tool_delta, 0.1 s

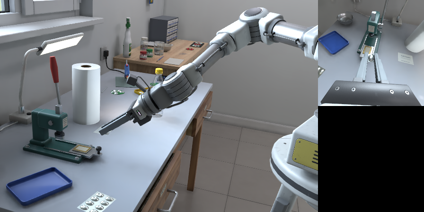R -124 406 871, -79 61 10, 12 0 99, 17. Camera 494, 3 35 94, 100 -7 0

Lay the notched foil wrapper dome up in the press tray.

R505482526486500511499
